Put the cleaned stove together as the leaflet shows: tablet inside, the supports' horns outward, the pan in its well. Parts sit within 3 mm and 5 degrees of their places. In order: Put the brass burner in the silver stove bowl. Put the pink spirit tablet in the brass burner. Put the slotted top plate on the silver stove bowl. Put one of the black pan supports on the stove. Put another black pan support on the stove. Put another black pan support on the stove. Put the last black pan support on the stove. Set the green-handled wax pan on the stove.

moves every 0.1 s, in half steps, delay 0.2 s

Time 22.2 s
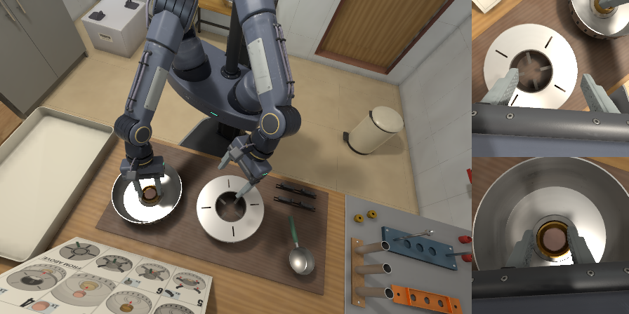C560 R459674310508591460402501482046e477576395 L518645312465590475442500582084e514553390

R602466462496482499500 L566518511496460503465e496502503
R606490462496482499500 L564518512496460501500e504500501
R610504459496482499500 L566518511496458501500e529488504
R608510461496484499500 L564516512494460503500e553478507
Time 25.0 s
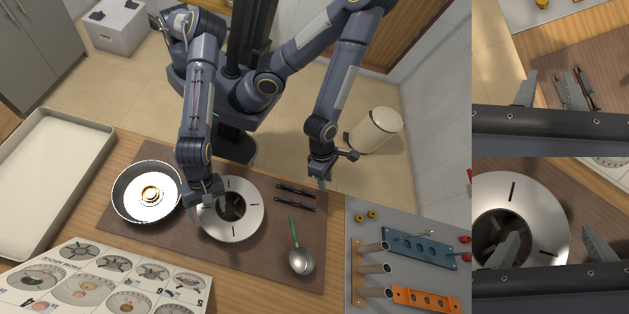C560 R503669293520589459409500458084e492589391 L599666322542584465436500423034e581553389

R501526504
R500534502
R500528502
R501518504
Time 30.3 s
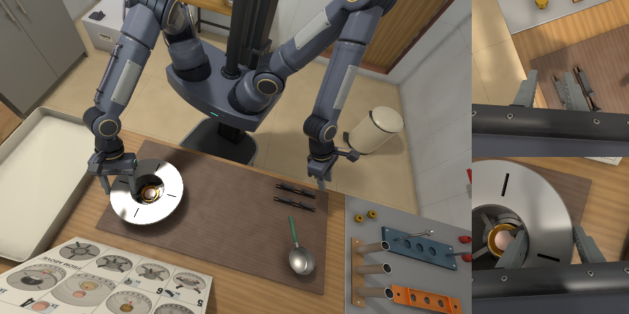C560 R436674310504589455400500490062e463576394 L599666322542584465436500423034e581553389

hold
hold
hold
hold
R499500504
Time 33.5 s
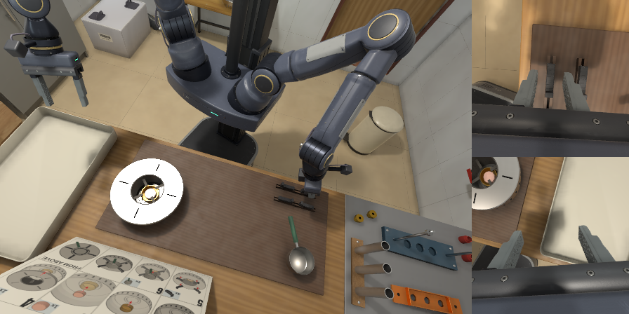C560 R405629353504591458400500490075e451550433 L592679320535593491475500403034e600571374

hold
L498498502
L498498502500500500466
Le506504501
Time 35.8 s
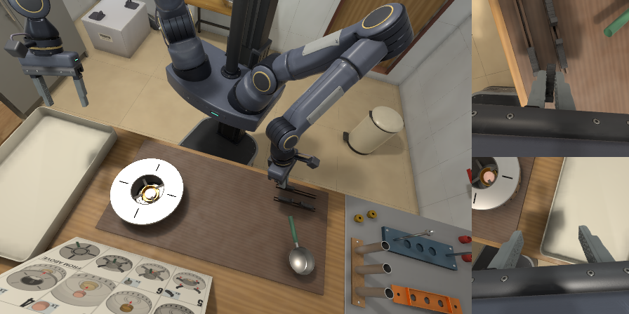C560 R405629353504591458400500490075e451550433 L557668322529593478439500421011e591566370

L386476511500540502500e474522443
L386478511500538500500e465526434
L385484512500538500500e454532429
L383490512500540500500e443536425
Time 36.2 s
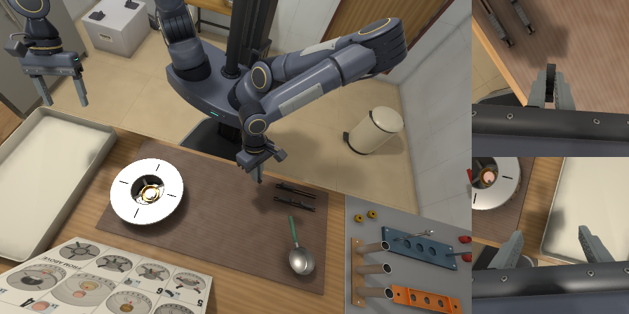C560 R405629353504591458400500490075e451550433 L534663324521593471419500441011e586570359

L385496512500540502500e436538428
L383500512500540502500e426538433
L383504514500538500500e421538440
L383504514500538500500e414540447
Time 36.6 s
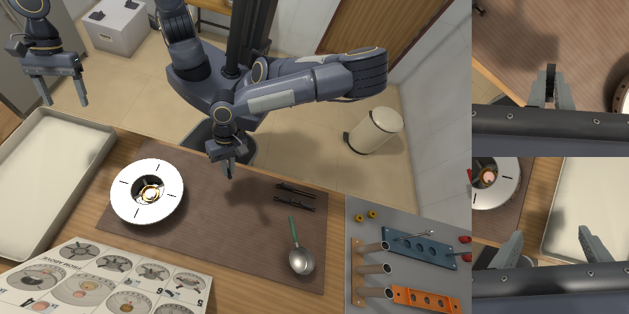C560 R405629353504591458400500490075e451549433 L510661326512593466406500466011e573577344

L383504514500538502500e415538455
R500498502 L383504514500540502500e412536463
L383506514498540502500e411536472
L387506515498538502500e414536479
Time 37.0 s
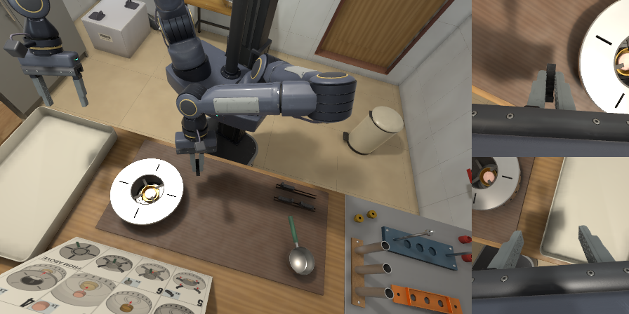C560 R405629353504591458400500490075e451549433 L486662328503594465400500492011e555585334

L395506514500536502500e423534486
L421510511500526500500e440528490
L454514506498516500500
L480510503498508502500
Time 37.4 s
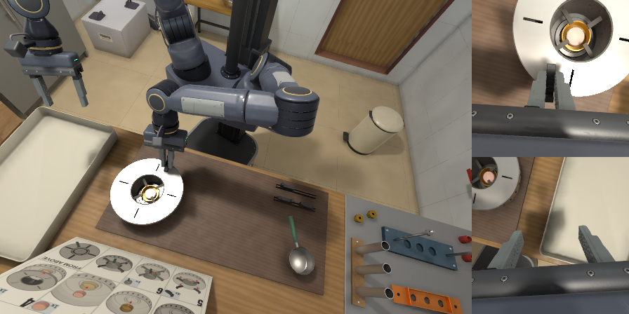C560 R404629353504591458400500490075e451550433 L463664330494594465402500518011e539592331

hold
hold
hold
hold
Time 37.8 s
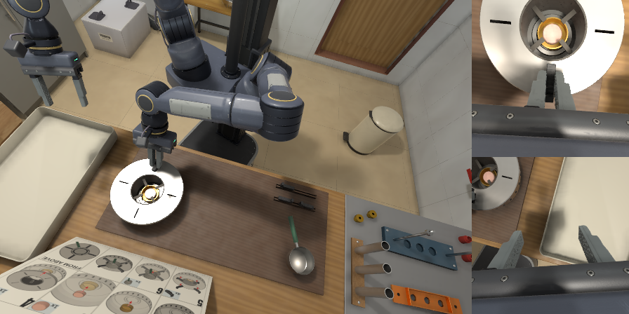C560 R404629353504591458400500490075e451549433 L459666330491593465403500523011e537593330

hold
L504498499
hold
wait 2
L500506502
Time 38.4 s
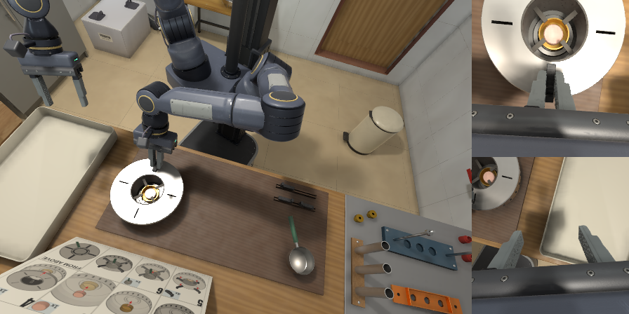C560 R404629353505591458400500490075e451549433 L459666330491593465403500523011e538593330

L498516500
L498520500
L500520500
L500510502
hold
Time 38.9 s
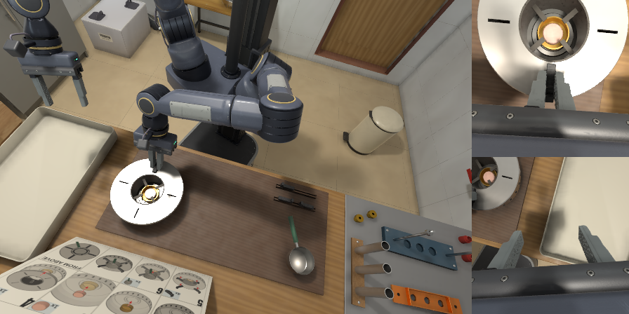C560 R404629353505591458400500490075e451549433 L459669330491593465403500523011e537595330

hold
L502500502500500500515
hold
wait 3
L500500502
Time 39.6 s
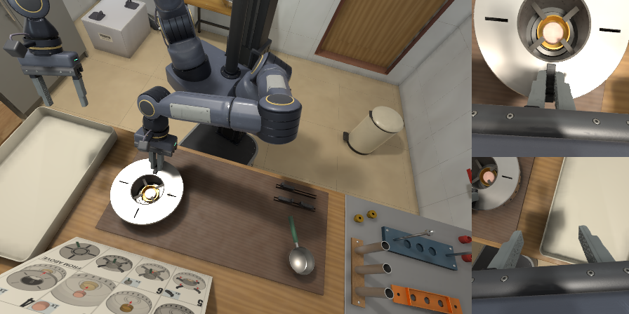C560 R404629353505591458400500490075e451549433 L459670330491593465403500523015e537595330

hold
hold
hold
L504476501
L508456501
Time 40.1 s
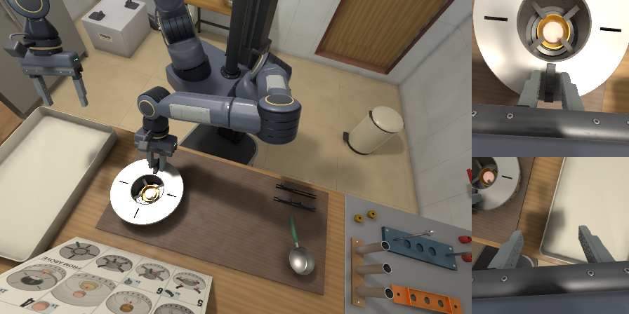C560 R404629353505591458400500490075e451549433 L459670330491593465403500523026e537595330

L526458500502510500500
L548478500506520497508e561490500
L570496497508530497500e590500496
L582506497508534497500
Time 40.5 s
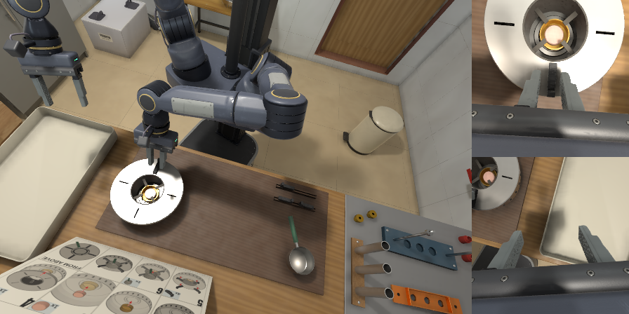C560 R404629353505591458400500490075e451549433 L462664330490594466404500527026e544591331

L591508498508536497500
L591508500507538495500
L593510498507538495500e608508522
L589510498507538495500e600512527
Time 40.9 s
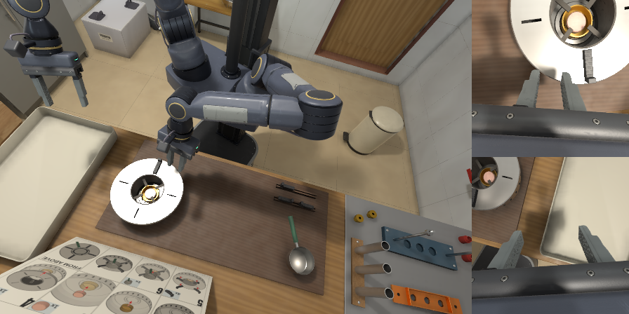C560 R404629353505591458400500490075e451549433 L479665329485596475413500550034e566590333

L591508498507538493500e597512533
L591508498505538493500e592512540
L594508497505538493500e589514545
L593510498505536493500e581514548
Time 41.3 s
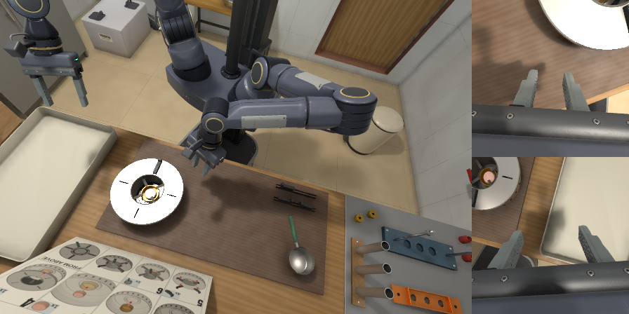C560 R405629353505591458400500490075e451550433 L498667329483597484430500571034e587592341

L593508498505536491500e575516548
L591508498505538491500e567520547
L594508497505538491500e561520550
L594510495503538492500e558518553
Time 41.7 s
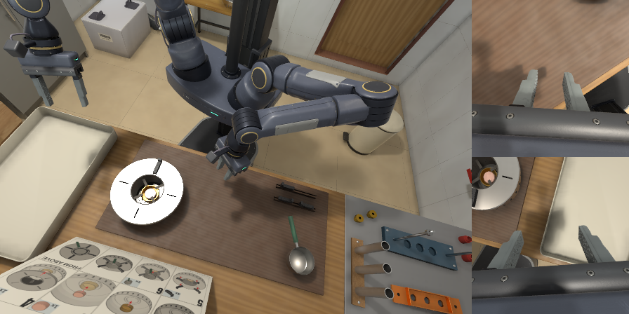C560 R405629353505591458400500490075e451550433 L517668328484598491450500587034e603595351

L594510495503538490500e554518553
L593508498503538490500e547518552
L594508497501538490500
L592508496501538492500
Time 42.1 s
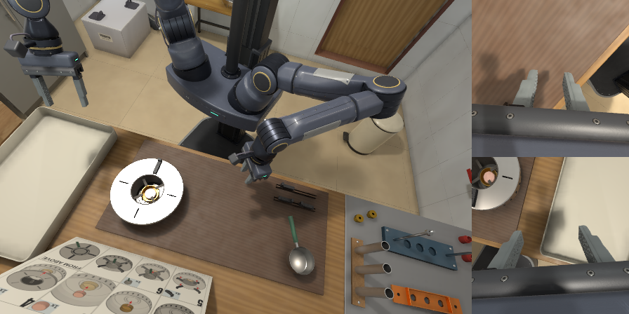C560 R405629353505591458400500490075e451550433 L536671327489599497475500597034e614599363

L594508495501538490500
L592508496501538490500
L592506496499538490500e529514551
L584508497499534492500e524518543
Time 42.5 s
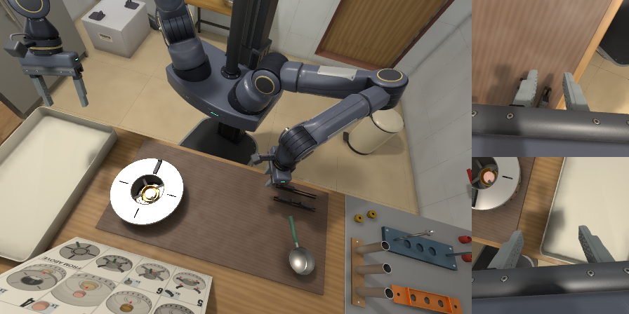C560 R405629353504591458400500490075e451550433 L556672326495600500502500600034e621601374

L560512498499524494500
L538516499499516496500
L516512500
L504504501498502498500
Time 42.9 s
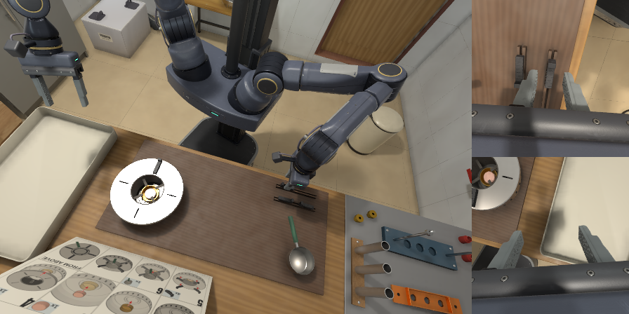C560 R405629353504591458400500490075e451550433 L571675325499600501523499597034e625605381

hold
hold
hold
hold
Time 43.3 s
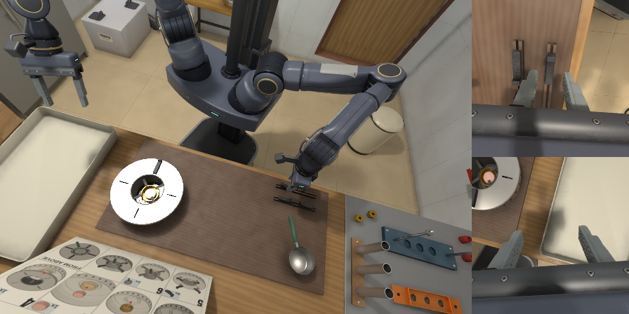C560 R405629353504591458400500490075e451550433 L572676325500600500525500597034e625605381

hold
L499496504
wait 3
L498512502
L498526502
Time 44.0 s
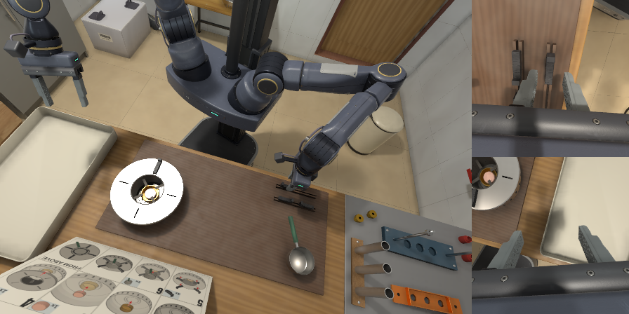C560 R405629353504591458400500490075e451550433 L572676325500600500525500597034e625605381

L498534502
L498530502
L498518502
hold
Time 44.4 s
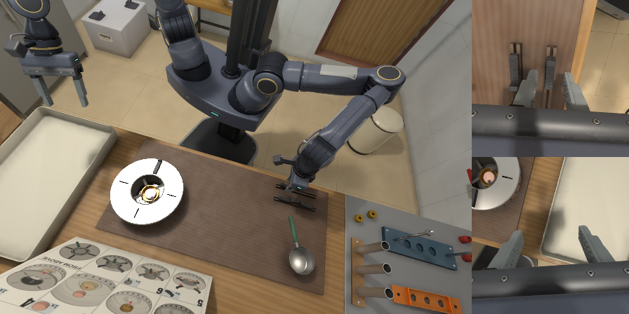C560 R405629353504591458400500490075e451550433 L571681325500600500525500597034e625608380

hold
L500498502500500500466
hold
hold
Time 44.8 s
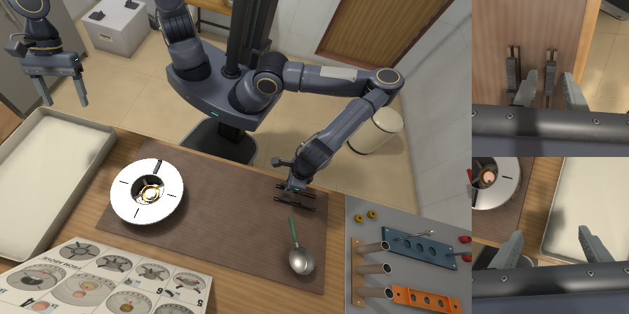C560 R405629353504591458400500490075e451550433 L571683325500600500525500597034e625608379

hold
hold
hold
hold
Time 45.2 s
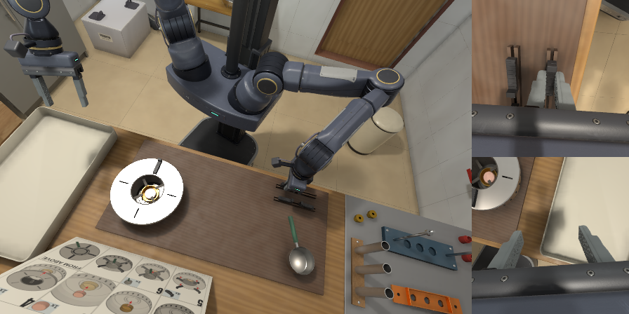C560 R405629353504591458400500490075e451550433 L571683325500600500525500597011e626608379

hold
L494476501
L486458500500496500500e493482495
L459456493500484500500e482480470
L428470490500472500500e470484441
L407480484500464500500
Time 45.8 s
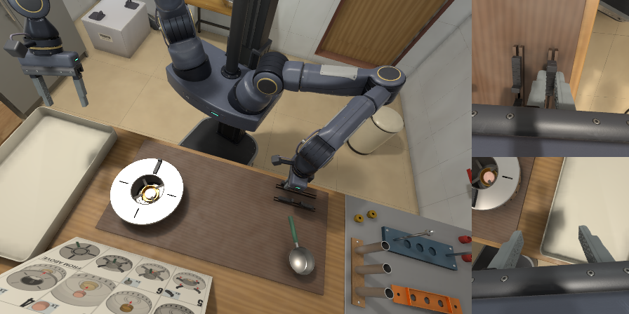C560 R405629353504591458400500490075e451549433 L568677325500600500520500598011e624605377

L399482483500462500500
L397482484500460500500
L395480484498460500500
L395482484498460502500e431496423
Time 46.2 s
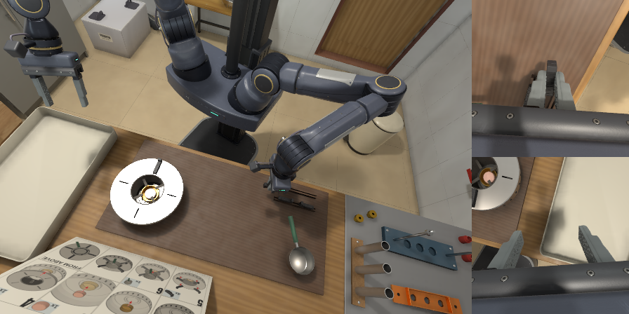C560 R405629353504591458400500490075e451550433 L548674320501600501494499600011e613601360

L395482482498460502500e427500425
L395482484500460502500e420500430
L395480484500460500500e415496435
L395482484500460500500e413500441
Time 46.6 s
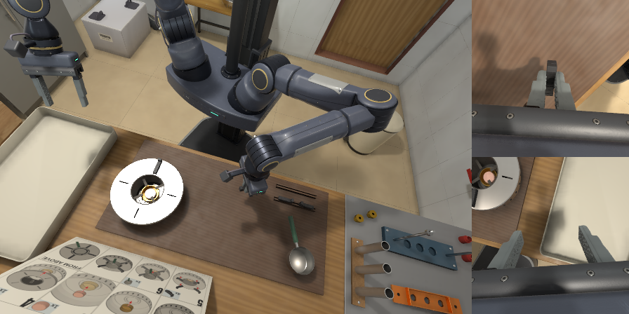C560 R405629353504591458400500490075e451549433 L527670316500600500466500594011e599600345

L399482483498460500500e410500448
L395482482498460500500e403502453
L395482482498460500500e404502460
L395484484498460500500e400506465
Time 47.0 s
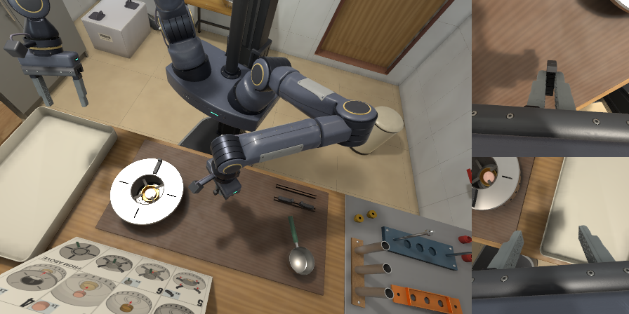C560 R405629353504591458400500490075e451549433 L506667312500600500441500581011e580600333

L395484484498460500500
L395488484500460502500
L397492484500460502500
L397494482498460500500
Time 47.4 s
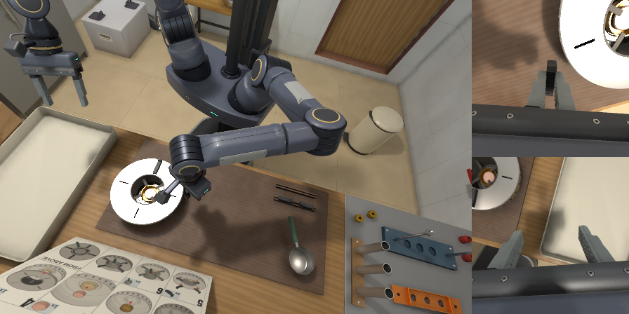C560 R404629353504591458400500490075e451549433 L484664308500600501421500561011e560601327

L397496482498460500500
L397500482498460500500
L407502484498464500500
L432508489498474502500
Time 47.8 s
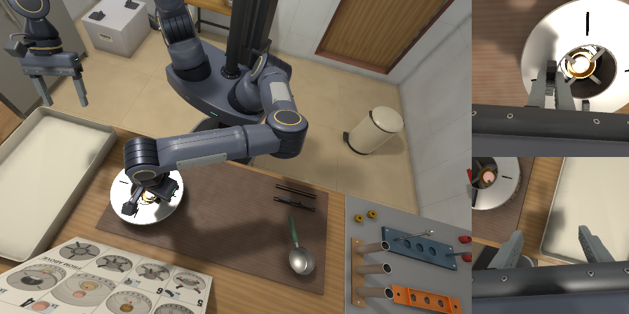C560 R404629353504591458400500490075e451549433 L462664304500600501407500536011e537604326

L457512494498484502500
L485510496
hold
L502500500
